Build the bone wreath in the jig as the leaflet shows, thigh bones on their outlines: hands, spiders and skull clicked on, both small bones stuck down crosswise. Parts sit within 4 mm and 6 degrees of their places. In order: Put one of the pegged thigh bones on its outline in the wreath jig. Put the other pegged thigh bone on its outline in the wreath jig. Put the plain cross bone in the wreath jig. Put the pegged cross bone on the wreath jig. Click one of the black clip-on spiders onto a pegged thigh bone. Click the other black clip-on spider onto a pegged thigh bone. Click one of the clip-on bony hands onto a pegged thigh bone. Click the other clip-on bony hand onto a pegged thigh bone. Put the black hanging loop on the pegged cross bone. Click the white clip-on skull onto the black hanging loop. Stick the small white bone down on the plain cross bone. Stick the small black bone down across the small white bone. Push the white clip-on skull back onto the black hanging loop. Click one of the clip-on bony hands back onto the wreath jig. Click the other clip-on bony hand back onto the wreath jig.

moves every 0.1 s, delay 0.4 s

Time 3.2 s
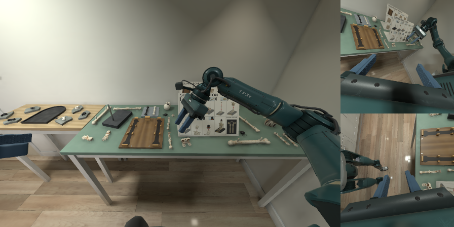C533 R506575337453587485474503596040e597552311 L428544290566545561575466444110e377582217

R500501501
hold
R500500500
R500500499500499500500
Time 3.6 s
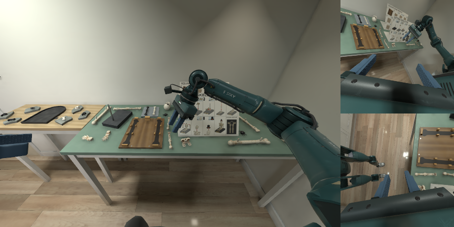C533 R501579341458590486469500595040e588552316 L428544290566545561575466444110e377582217

hold
hold
hold
B501498499
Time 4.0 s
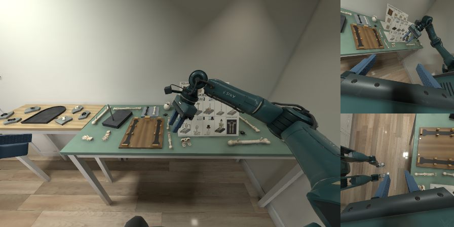C533 R501579341458590486469500595040e588552316 L428544290566545561575466444110e377582217

B503495498
B505492497
B508488496
B510485495
B512482494
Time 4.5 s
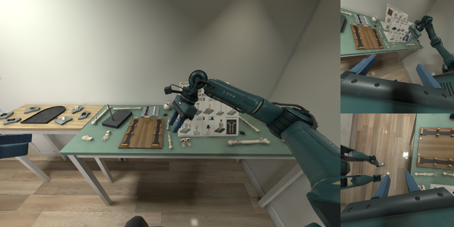C533 R501579341458590486469500595040e588552316 L428544290566545561575466444110e377582217

B513479492
B515476491
B516474491
B518472490
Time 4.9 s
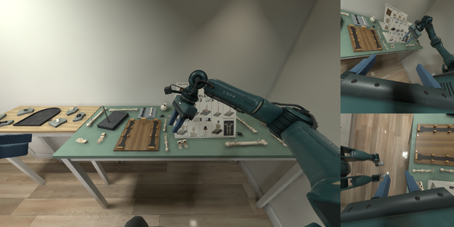C533 R501579341458590486469500595040e587552315 L428544290566545561575466444110e376582216

B519469489
B521467488
B522465487
B523464487
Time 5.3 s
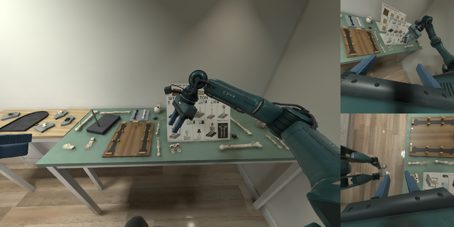C533 R501579341458590486469500595040e587552315 L428544290566545561575466444110e375582215

B523463486
B524462486
B524461486
B525460486
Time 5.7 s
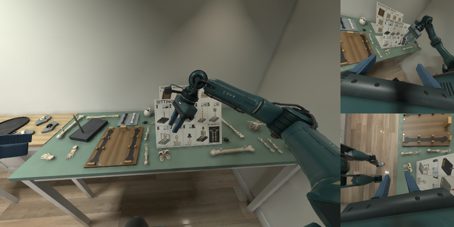C533 R501579341458590486469500595040e586552315 L428544290566545561575466444110e375582215

B525460485
B525460486
B525460486
B524461486
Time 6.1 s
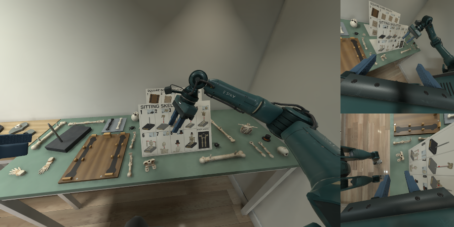C533 R501579341458590486469500595040e586552315 L428544290566545561575466444110e375582214

B523463486
B523464487
B522465487
B521466488
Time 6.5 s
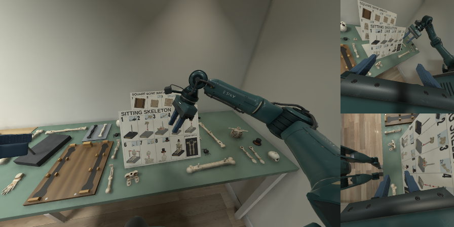C533 R501579341458590486469500595040e586552315 L428544290566545561575466444110e375582214

B520469489
B518471490
B517473490
B515476491
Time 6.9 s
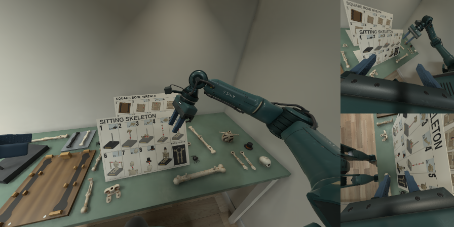C533 R501579341458590486469500595040e586552315 L428544290566545561575466444110e375582215

B514479492
B512482493
B510485495
B507488496
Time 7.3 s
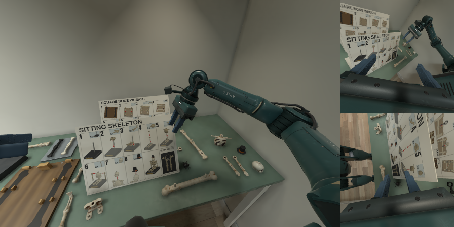C533 R501579341458590486469500595040e587552315 L428544290566545561575466444110e376582215

B505491497
B504494498
hold
hold
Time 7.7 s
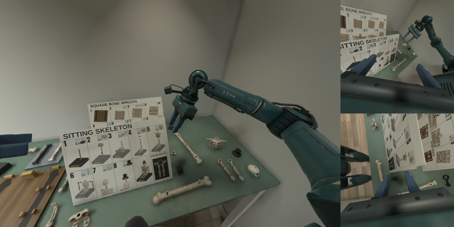C533 R501579341458590486469500595040e587552315 L428544290566545561575466444110e376582216

hold
hold
hold
hold
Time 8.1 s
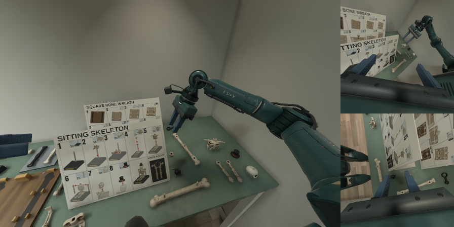C533 R501579341458590486469500595040e588552316 L428544290566545561575466444110e377582217

hold
R503513490
R506527480
R508537472
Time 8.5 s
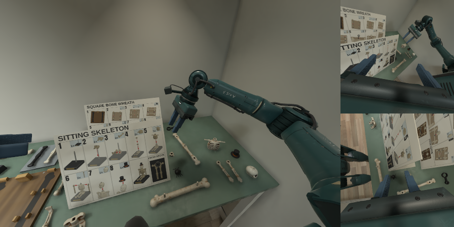C533 R501579341458590486469500595040e588552316 L428544290566545561575466444110e377582217

R509541468
R509544466
R509544466
R510544466500500499500
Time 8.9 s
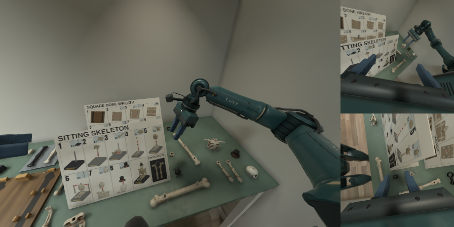C533 R503586335458590486469500595040e591555314 L428544290566545561575466444110e377582217

R510544467
R509540469
R507535473
R505526480
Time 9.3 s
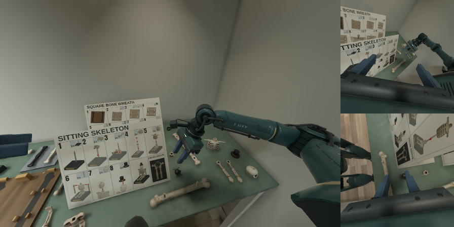C533 R507605320458590486469500595040e600562306 L428544290566545561575466444110e377582217

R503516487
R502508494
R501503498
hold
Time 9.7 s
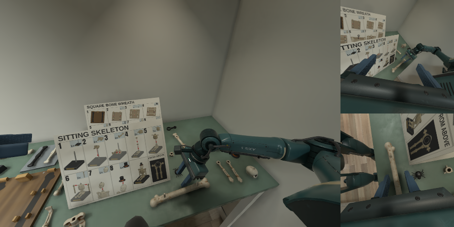C533 R510621308458590486469500595040e606567299 L428544290566545561575466444110e377582217

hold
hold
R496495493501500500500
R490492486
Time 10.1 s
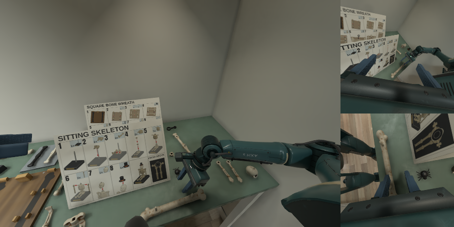C533 R511624305458590486469500595040e607569297 L428544290566545561575466444110e377582217

R485496479500501500500
R483502477500501500500
R487504480500501500500e489508506
R492503487
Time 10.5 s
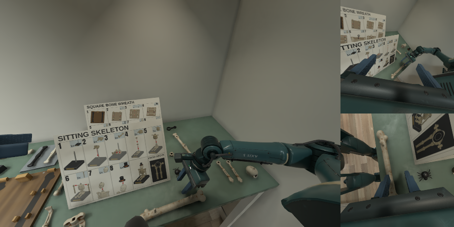C533 R510623303458590487469500595040e607569298 L428544290566545561575466444110e377582217

R496501494
R498501497
hold
hold
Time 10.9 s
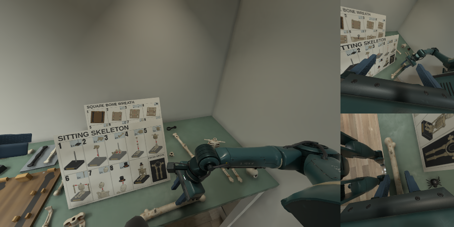C533 R504623295458590487470500595040e603572300 L428544290566545561575466444110e377581217

hold
R499514498
R498527496
R498531497
R499528498
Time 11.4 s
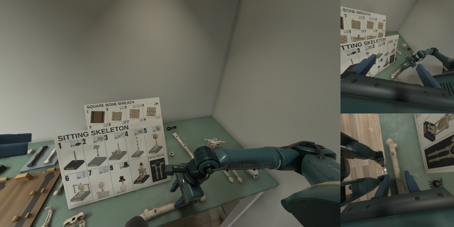C533 R503624293458590487470500595040e601573301 L428544290566545561575466444110e377581217

R500523499
R500517500
R500509500
R500503500
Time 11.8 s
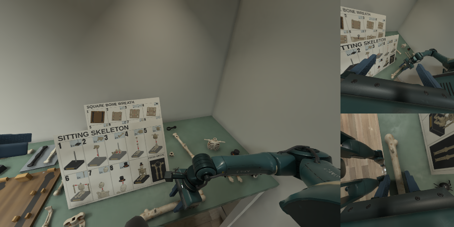C533 R502632292458590487470500595040e601577299 L428544290566545561575466444110e377581217

hold
R500501500500500500460
hold
hold
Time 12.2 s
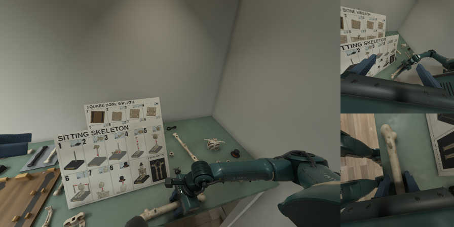C533 R502640292458590487470500595040e600580298 L428544290566545561575466444110e377581217

hold
hold
hold
hold
hold
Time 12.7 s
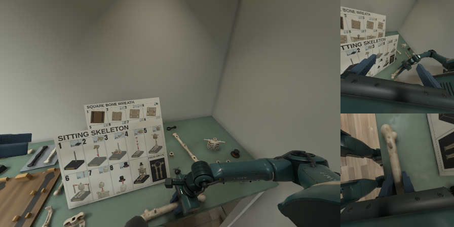C533 R502640292458590486470500595022e600580298 L428544290566545561575466444110e376581217

R500488501
R499475501
R499466500
R499461500
R500458500
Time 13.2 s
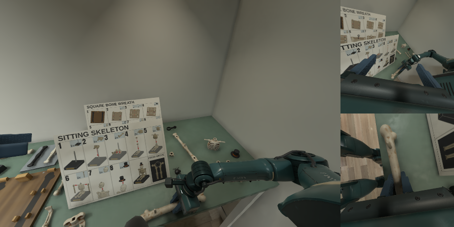C533 R503640292458590487470500595021e600580298 L428544290566545561575466444110e377581217

R499458500e500481511
R499462500
R499467499
R499477499
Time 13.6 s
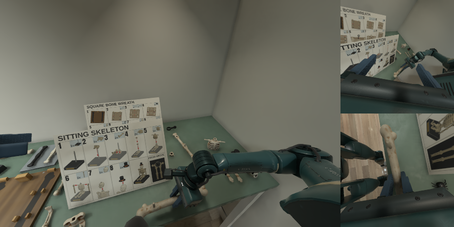C533 R502624292458590487470500595021e601575300 L428544290566545561575466444110e377581217

R500486500
R500493500
R500497500
hold
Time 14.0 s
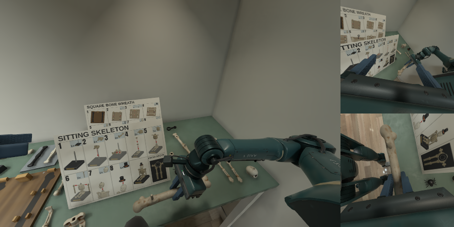C533 R502609292458590487470500595021e600568304 L428544290566545561575466444110e377582217

hold
hold
B500501499
B499503498
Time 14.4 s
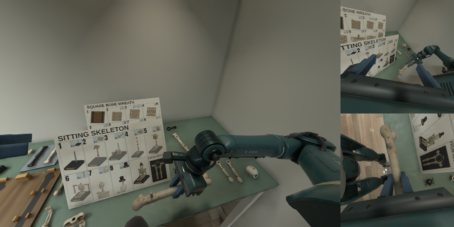C533 R502607292458590487470500595021e600567305 L428544290566545561575466444110e377582217

B498505497
B497507496
B496510495
B496512493
B495513492
B494515491
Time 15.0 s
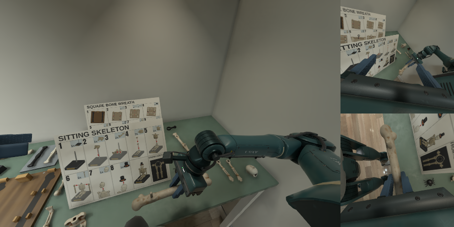C533 R502607292458590487470500595021e600567305 L428544290566545561575466444110e377582217

B494517490
B493519488
B492521487
B492523486
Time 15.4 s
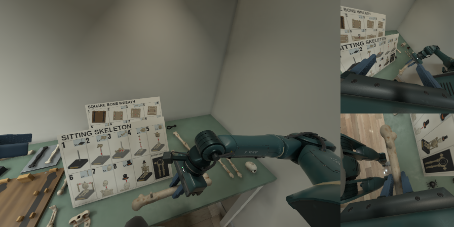C533 R502607292458590487470500595021e600567306 L428544290566545561575466444110e377582217

B491525486
B490527485
B490528483
B490529482
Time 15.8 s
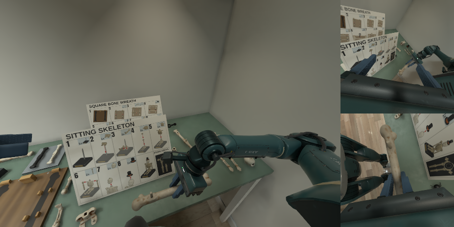C533 R502607292458590487470500595021e600567306 L428544290566545561575466444110e378582217

B489531482
B488532481
B488534480
B488535479
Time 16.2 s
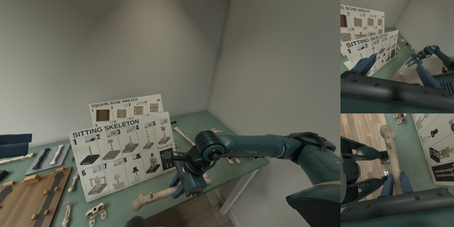C533 R502607292458590487470500595021e600567307 L428544290566545561575466444110e378582217

B487536479
B487536478
B487538478
B487539477
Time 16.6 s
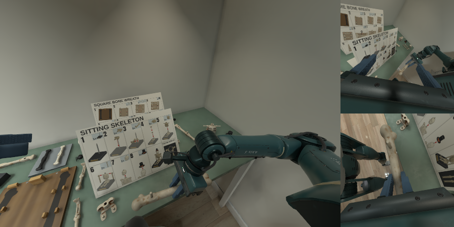C533 R502607292458590487470500595021e601567307 L428544290566545561575466444110e378582217

B486539477
B486540476
B486540476
B485541476
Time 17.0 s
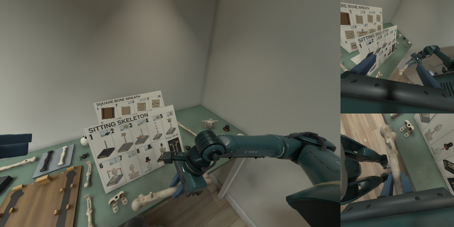C533 R502607292458590487470500595021e601567307 L427544290566545561575466444110e378582217

B485541476
B486541475
B486541475
R500500501 B485541476
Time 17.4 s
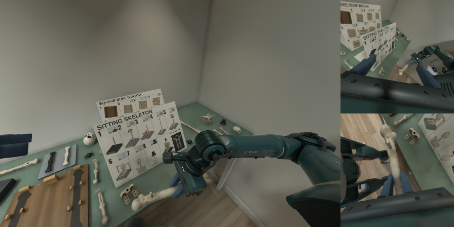C533 R502607292458590487470500595021e601567307 L428544290566545561575466444110e379582217

B485541476
B486541476
B486541476
B486540476
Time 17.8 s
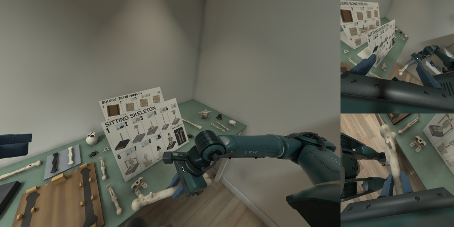C533 R502607292458590487470500595021e601567307 L428544290566545561575466444110e379582217

B486539476
B486538477
B487538478
B487537478
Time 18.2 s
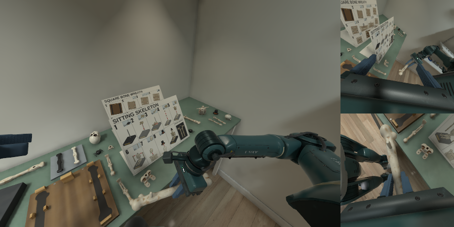C533 R502607292458590487470500595021e601567307 L428544290566545561575466444110e379582217

B487536479
B488534480
B488533480
B489532480
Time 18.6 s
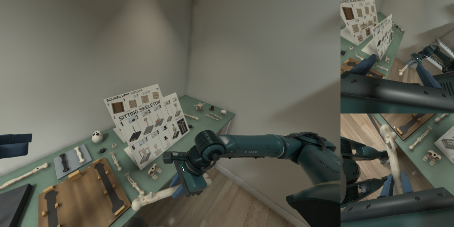C533 R502607292458590487470500595021e601567307 L428544290566545561575466444110e378582217

B489531482
B489529483
B490528484
B491526484
